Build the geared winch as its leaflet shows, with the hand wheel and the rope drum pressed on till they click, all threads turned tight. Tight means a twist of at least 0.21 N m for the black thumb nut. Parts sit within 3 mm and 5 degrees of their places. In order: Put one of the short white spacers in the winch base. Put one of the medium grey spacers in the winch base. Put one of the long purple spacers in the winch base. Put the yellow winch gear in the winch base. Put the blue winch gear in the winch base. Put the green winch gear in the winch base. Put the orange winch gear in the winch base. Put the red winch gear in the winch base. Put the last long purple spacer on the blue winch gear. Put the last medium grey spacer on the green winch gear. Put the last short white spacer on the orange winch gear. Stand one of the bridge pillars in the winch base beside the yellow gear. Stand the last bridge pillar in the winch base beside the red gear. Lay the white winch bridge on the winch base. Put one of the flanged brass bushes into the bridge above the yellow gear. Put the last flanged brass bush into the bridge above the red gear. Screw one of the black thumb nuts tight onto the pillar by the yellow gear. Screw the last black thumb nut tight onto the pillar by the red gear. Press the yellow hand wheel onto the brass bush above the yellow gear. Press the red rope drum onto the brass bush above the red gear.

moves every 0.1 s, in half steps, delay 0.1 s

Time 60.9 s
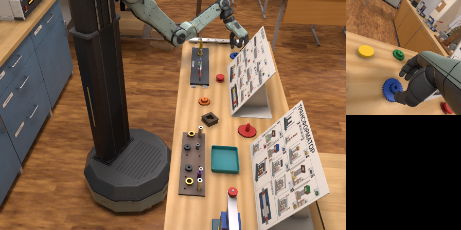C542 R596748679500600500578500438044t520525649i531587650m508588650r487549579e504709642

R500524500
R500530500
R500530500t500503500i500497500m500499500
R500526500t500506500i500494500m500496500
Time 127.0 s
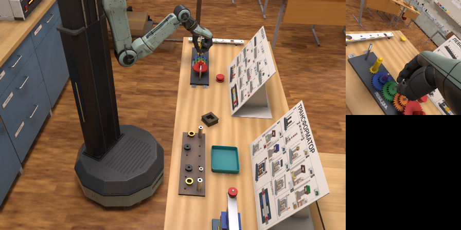C542 R540736653501600500596499528005t520543648i531565650m508568650r486551568e442721612

R500512502
R500510500
R500510500
R500510500
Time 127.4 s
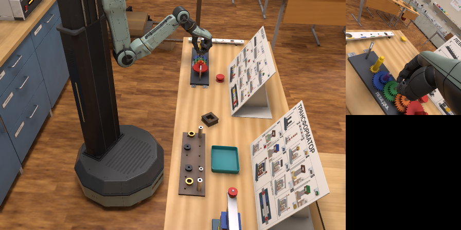C542 R540738654502600499596498528005t520543648i531565650m508568650r486551568e441721611

R498510500
hold
hold
hold
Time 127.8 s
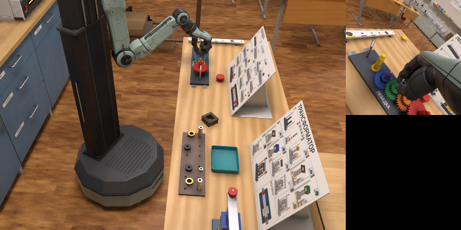C542 R540740654502600499596498528005t520543648i531565650m508568650r486551568e440721611

R500512500
R500524500
R500524500
R500516500t499508498i499497499
